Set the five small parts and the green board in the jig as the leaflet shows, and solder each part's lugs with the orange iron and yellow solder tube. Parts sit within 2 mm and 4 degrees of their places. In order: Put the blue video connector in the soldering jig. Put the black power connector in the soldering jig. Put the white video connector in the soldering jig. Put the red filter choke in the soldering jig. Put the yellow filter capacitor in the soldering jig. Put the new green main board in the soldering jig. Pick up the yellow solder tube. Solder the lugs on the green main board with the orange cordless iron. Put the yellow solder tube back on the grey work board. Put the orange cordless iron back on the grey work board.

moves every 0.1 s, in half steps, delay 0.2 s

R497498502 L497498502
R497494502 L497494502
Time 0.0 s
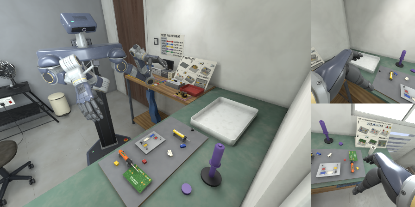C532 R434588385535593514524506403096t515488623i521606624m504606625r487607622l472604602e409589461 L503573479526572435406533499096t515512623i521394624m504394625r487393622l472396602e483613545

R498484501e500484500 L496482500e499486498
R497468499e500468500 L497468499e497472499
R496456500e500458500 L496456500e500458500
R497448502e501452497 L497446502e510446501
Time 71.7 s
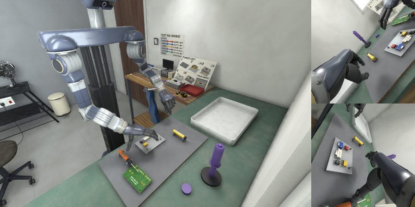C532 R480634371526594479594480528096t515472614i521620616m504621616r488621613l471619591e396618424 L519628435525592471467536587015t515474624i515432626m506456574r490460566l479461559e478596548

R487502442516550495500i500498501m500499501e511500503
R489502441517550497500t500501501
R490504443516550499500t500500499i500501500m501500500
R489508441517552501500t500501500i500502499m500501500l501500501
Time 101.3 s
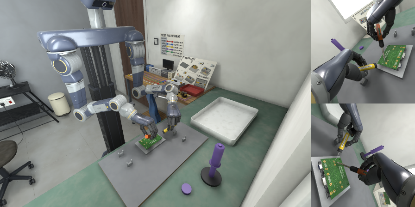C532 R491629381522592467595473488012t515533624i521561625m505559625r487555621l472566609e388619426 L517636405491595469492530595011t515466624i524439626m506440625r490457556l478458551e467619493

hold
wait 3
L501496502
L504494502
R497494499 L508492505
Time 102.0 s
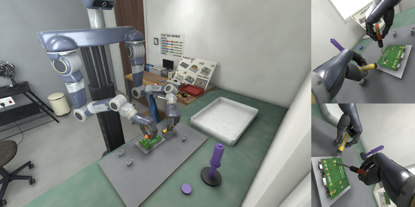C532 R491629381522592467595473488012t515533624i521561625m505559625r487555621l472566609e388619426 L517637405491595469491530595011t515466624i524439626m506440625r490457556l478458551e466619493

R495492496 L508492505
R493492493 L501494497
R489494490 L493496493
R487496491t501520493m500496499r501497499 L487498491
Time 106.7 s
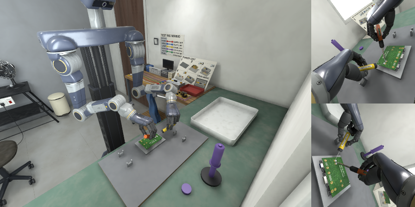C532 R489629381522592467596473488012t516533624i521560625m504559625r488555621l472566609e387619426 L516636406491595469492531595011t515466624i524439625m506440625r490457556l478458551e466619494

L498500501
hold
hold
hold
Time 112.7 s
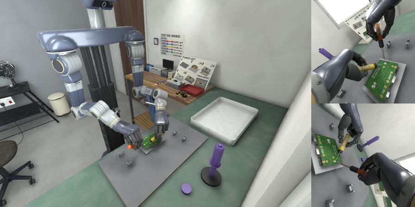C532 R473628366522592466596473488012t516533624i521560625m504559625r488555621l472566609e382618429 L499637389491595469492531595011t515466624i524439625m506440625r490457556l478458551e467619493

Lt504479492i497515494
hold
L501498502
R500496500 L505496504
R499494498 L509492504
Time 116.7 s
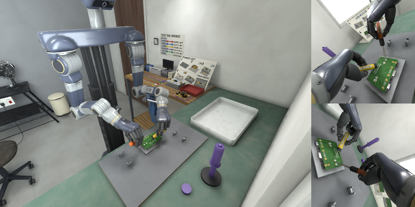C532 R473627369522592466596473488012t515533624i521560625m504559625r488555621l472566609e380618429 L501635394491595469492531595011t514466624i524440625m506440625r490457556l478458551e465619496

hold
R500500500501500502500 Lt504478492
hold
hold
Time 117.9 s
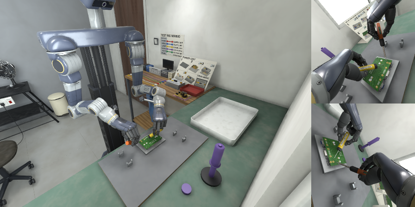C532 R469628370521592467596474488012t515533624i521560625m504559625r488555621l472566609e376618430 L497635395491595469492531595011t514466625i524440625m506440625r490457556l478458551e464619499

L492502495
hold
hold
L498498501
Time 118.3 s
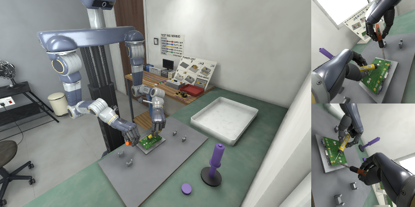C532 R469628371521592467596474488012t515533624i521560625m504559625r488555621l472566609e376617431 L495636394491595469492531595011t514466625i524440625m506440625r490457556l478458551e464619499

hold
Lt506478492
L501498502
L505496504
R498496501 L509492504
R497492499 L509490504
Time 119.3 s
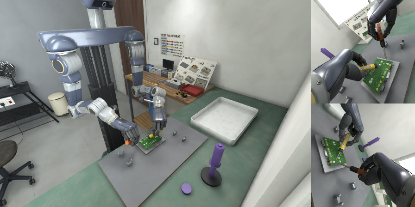C532 R469627371521592467596474488012t515533624i521560625m504559625r488555621l472566609e376617431 L497635394491595469492531595011t515467625i524440625m506441625r490457556l478458551e464619498

R495498503
L499500503
Rt502520493m501496498
hold
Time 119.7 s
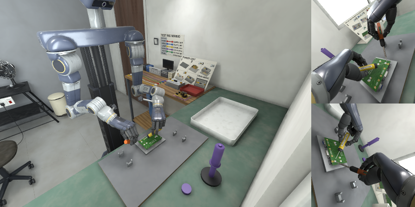C532 R467627372521592467596474488012t515533624i521560625m504559625r488555621l472566609e374617430 L496635396491595469492531595011t515467625i524440625m506441625r490457556l478458551e464619500

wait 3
R499500503
R499502506
R500504507 L497502502
R502506506 L492504503
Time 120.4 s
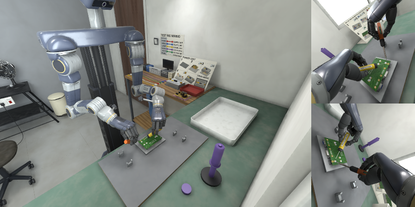C532 R467627372521592467596474488012t516533624i521560625m505559625r488555621l472566609e374617430 L496635396491595469492531595011t515467625i524440625m506441625r490457556l478458551e464619500

R500504504 L490504504
L490504504
L492504503
hold
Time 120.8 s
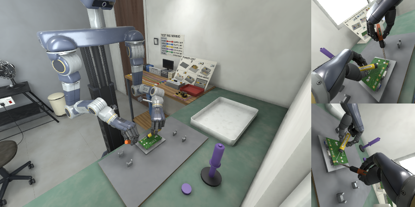C532 R468628372521592467596474488012t516533624i521560625m505559625r488555621l472566609e373617430 L495636396491595469492531595011t515467625i524440625m506441625r490457556l478458551e463619501

hold
L498500501
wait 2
L501496502
L505494504
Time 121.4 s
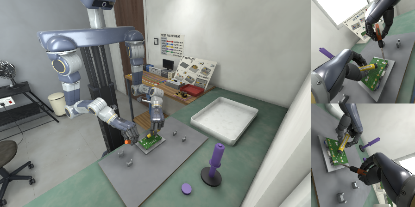C532 R468628373521592467596474488012t516533624i521560625m505559625r488555621l472566609e372617430 L494637396491595469492531595011t515467625i524440625m506441625r490457556l478458551e463618502

R500496500 L508492505
R500492500 L510492505
R508492505 L518494510
R516492511 L523496514
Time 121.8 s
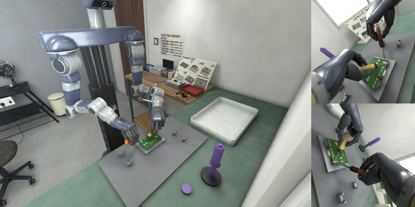C532 R468628372521592467596474488012t516533624i521560625m505559625r488555621l472566609e373617430 L495636396491595469492531595011t515467625i524440625m506441625r490457556l478458551e463619501

R520496513 L523498514
R518498514 L517498513
R511498510 L511498510
hold
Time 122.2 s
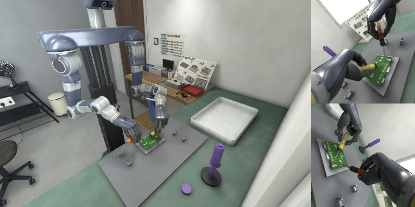C532 R471627374521592467596474488012t516533624i521560625m505559625r488555621l472566609e375617429 L500635399491595469492531595011t515467625i524440625m506441625r490457556l478458551e463619500

hold
hold
Rm499497499
R498500501
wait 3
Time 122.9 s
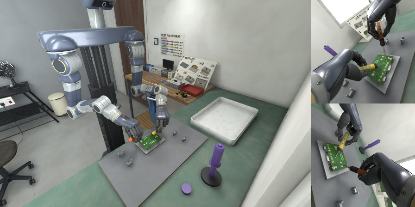C532 R472627375521592467596474488012t516533624i521560625m504559625r488555621l472566609e376618429 L501635399491595469492531595011t515467625i524440625m506441625r490457556l478458551e463619500

R499500503 L498500501
R498502504
R499506506 L496502500
R499506506 L491504501
L490504499
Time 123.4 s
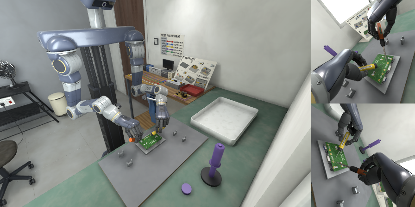C532 R472628375521592467596474488012t516533624i521560625m504559625r488555621l472566609e376617429 L501635399491595469492531595011t515467625i524440625m506441625r490457556l478458551e463619500

R499500503 L490504499i497514494
L493504500
L496502500
hold
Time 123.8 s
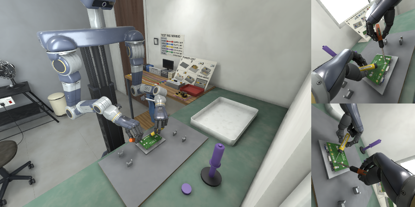C532 R472628376521592467596474488012t516533624i521560625m504559625r488555621l472566609e375617429 L499636399491595469492531595011t515467625i524440625m506441625r490457556l478458551e463619501

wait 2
L499498503
L502496503
R498496501 L507494503
R499494498 L510492505
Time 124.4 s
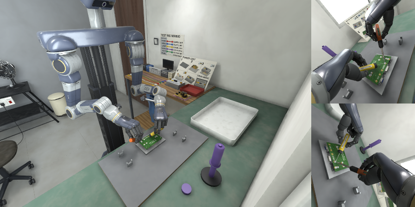C532 R472628376521592467596474488012t516533624i521560625m504559625r488555621l472566609e375617429 L499637399491595469492531595011t515467625i524440625m506441625r490457556l478458551e463619501

R502492499 L513492509
R512492511 L518494514
R521494522 L524496523
R522496524 L525498524
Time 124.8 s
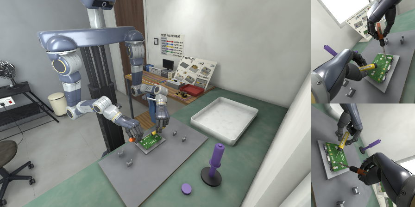C532 R473627375521592467596474488012t516533624i521560625m504559625r488555621l472566609e376617429 L501635400491595469492531595011t515467625i524440625m506441625r490457556l478458551e463619500

R520496520 L520498520
R510498512 L510500512
R502500506
hold
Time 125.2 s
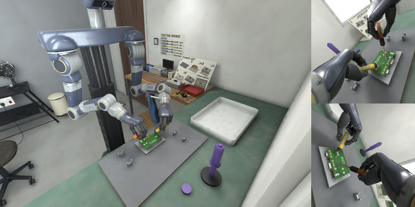C532 R478627380521592467596474488012t516533624i521560625m504559625r488555621l472566609e378618428 L506635405491595469492531595011t515467625i524440625m506441625r490457556l478458551e463619500

Rt500520493m501496498r500498499
hold
L498498501t504477492m500507497
hold
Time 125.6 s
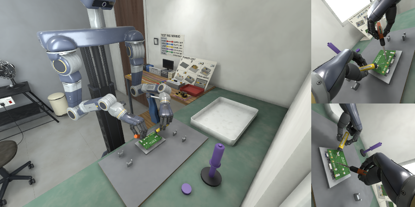C532 R478627380521592467596474488012t515533624i521560625m504559625r488555621l472566609e378618428 L506635405491595469492531595011t515467625i524440625m506441625r490457556l478458551e462619500

hold
R499500503
R499502503
R500504504 L496502500
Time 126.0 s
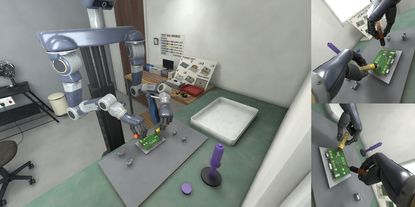C532 R478627380521592467596474488012t515533624i521560625m505559625r487555621l472566609e378618428 L506635405491595469492531595011t515467625i524440625m507441625r490457556l478458551e462619500

R502506506 L493504500
L491506501
R499500503 L489506502
hold
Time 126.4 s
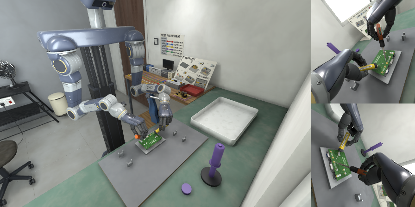C532 R478628381521592467596474488012t515533624i521560625m505559625r487555621l472566609e377618428 L506636405491595469492531595011t515467625i524440625m507441625r490457556l478458551e462619500

L494502502
hold
hold
hold
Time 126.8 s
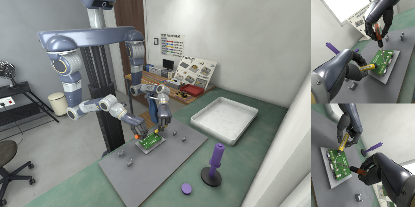C532 R478628381521592467596474488012t515533624i521560625m505559625r487555621l472566609e377618428 L504637405491595469492531595011t515467625i524440625m507441625r490457556l478458551e462618501

hold
L502496503
R498498501 L507494503
R497494499 L509492504
R499492498 L510492505
R505492504t502520493m500497499 L513494509
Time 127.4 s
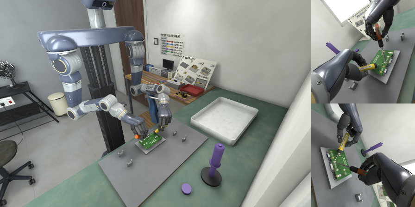C532 R478628381521592467596474488012t515533624i521560625m505559625r487555621l472566609e377618428 L505636405491595469492531595011t515467625i524440625m507441625r490457556l478458551e462618501

R509494511 L513496513
R511496514 L512498516
R510498512 L510498512
R507498507 L507500507
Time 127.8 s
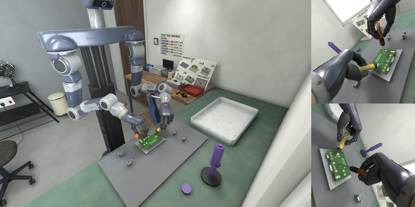C532 R479627381521592467596474488012t515533624i521560625m505559625r487555621l472566609e379618427 L508635406491595469492531595011t515467625i524440625m507441625r490457556l478458551e462619500

hold
hold
Lt504477491i498513495
hold
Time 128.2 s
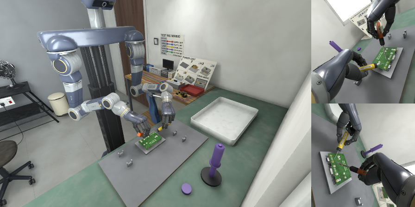C532 R481627383521592467596474488012t516533624i521560625m505559625r487555621l472566609e380618427 L510635408491595469492531595011t515467625i524440625m507441625r490457556l478458551e462619500

hold
hold
R499500503
R499502503
R499504506 L496500500
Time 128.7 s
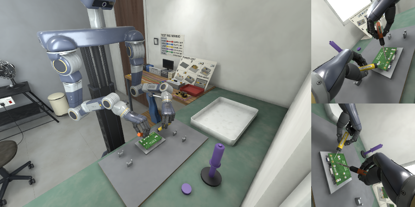C532 R481627383521592467596474488012t516533624i521560625m505559625r487555621l472566609e380618427 L510635408491595469492531595011t515466625i524440625m507441625r490457556l478458551e462619500

R500506507 L493502500
R500504504 L490504499
L487504499
L490502499
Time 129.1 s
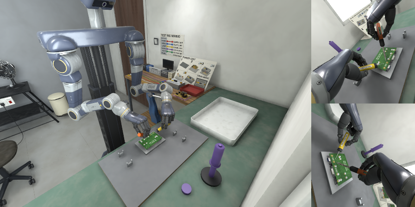C532 R482628384521592467596474488012t516533624i521560625m505559625r487555621l472566609e379618427 L509636408491595469492531595011t515466625i524440625m507441625r490457556l478458551e462619500

hold
hold
L498500501
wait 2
L501496502
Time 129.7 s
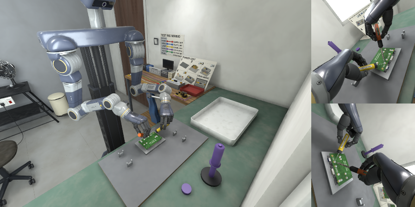C532 R482628384521592467596474488012t516533624i521560625m505559625r487555621l472566609e379618427 L507637407491595469492531595011t515466625i524440625m507441625r490457556l478458551e461618501

L505494504
R497496499 L508492505
R500492500 L510492505
R507492507 L516494511
R515494516 L521496518
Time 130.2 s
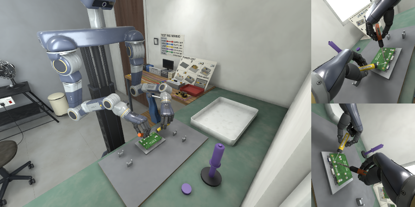C532 R482628383521592467596474488012t516533624i521560625m505559625r487555621l472566609e379618427 L508636408491595469492531595011t515466625i524440625m507441625r490457556l478458551e462619500

R519496519 L520498520
R518496517 L517498520
R509498511 L509500511
R500498504 L500500504
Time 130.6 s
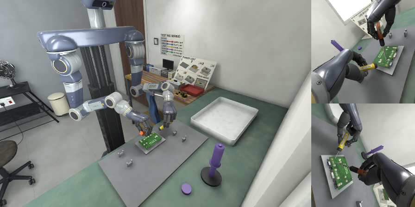C532 R485627386521592467596474488012t516533624i521560625m505559625r487555621l472566609e382618426 L513635411491595469492531595011t515466625i524440625m507441625r490457556l478458551e462619499

hold
hold
hold
hold
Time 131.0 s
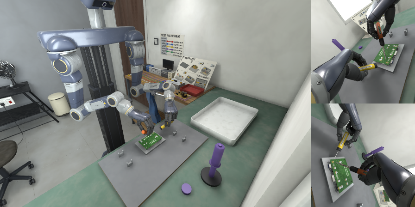C532 R486627387521592467596474488012t516533624i521560625m505559625r487555621l472566609e383619426 L514635412491595469492531595011t515466625i524440625m507441625r490457556l478458551e462619499

hold
R499500503
R499502503
R500506504 L497500499
R500506504 L493502497
R499504506 L491506496
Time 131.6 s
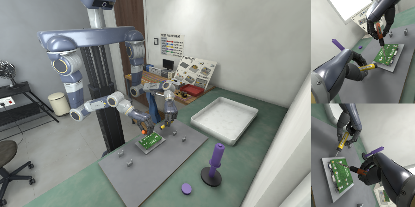C532 R486627387521592467596474488012t516533624i521560625m505559625r487555621l472566609e383619426 L514635412491595469492531595011t515466625i524440625m507441625r490457556l478458551e462619499

L490506499
L492504498
hold
hold
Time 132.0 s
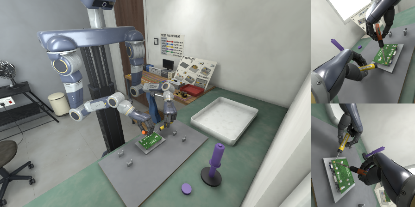C532 R486628388521592467596474488012t516533624i521560625m505559625r487555621l472566609e382618426 L513637412491595469492531595011t515466625i524440625m507441625r490457556l478458551e462619500

L498500501
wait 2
L501496502
L504494502
R499496498 L508492505
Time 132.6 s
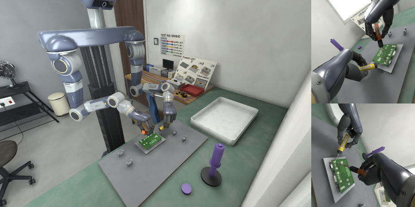C532 R486628388521592467596474488012t516533624i521560625m505559625r487555621l472566609e382618426 L512637411491595469492531595011t515466625i524439625m507441625r490457556l478458551e462619500

R497492495 L509490504
R496486493 L509488504
R496484493 L508488505
R497486495 L507488503
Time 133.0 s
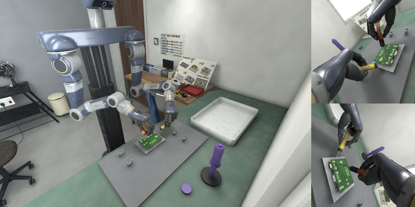C532 R486627387521592467596474488012t516533624i521560625m505559625r487555621l472566609e383618426 L514635412491595469492531595011t515466625i524439625m507441625r490457556l478458551e462619498

R495490496 L504490502
R496494498 L501494502
hold
hold
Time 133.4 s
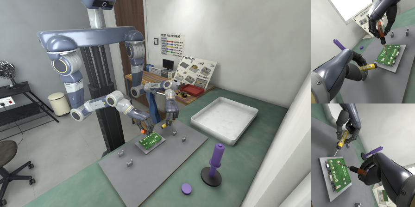C532 R486625386521592467596474488012t516533624i521560625m505559625r487555621l472566609e384619426 L516633412491595469492531595011t515466625i524439625m507441625r490457556l478458551e464619497

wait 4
R496498500501502497500 L501498502500496500500
R492496495502506496500 L505496504501492502500
R486496490505516492500 L508494505499484503500
R482500486507524489500 L513496506499472503500
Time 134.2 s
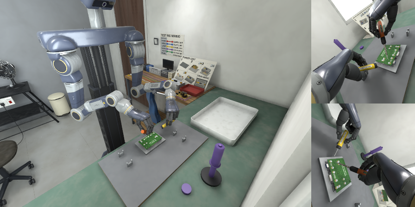C532 R486625386522592467596473488012t516533624i521560625m505559625r487555621l472566609e384619426 L516633412491595469491531595011t515466625i524439625m507441625r490457556l478458551e464619497

R475504483509534485500 L515498505498462504500
R471504476510542482500 L518500505497454507500
R470506474512544481500 L518502503497450507500t505477491m499508496
R471508476513546480500 L516502499495450508500
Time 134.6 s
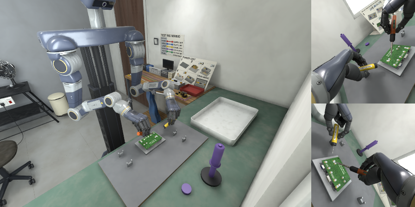C532 R482625382523592468589467469012t516533624i521560625m505559625r487555621l472566609e378618427 L519633413495594467471531591011t515466625i524439625m507441625r490457556l478458551e461618501

R472510475515546479500 L515504498493450507500e496496531
R473510477515546479500 L512504497493450507500
R474510478516548480500 L511502495492450510500
R474508478516548480500 L512502497492450510500
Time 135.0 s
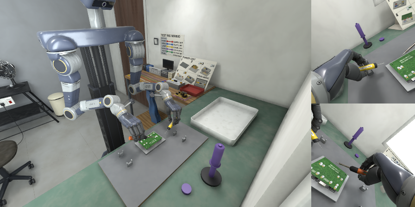C532 R476627377526591469568459438012t516533624i521560625m505559625r487555621l472566609e372617427 L524633413503593463438530572011t516466625i524439625m506441625r490457556l478458551e458618507

R476508480516546480500 L512504497489450509500
R476508480516546480500 L511504495488450510500
R478508481517546482500 L511504495488450510500
R478510481517546482500 L510504494488450510500
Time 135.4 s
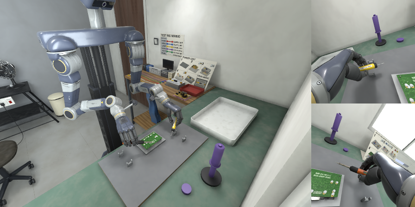C532 R471629372529591470535461415012t516533624i521560625m505559625r487555621l472566609e373617428 L526634412511591460414529543011t516466625i524439625m506441625r490457556l478458551e459617508

R479510482517546482500 L512504493486450511500
R479510482517546482500 L509504492484452512500
R480510484517546482500 L507506493482454513500
R480510484517546482500 L507506493482454513500
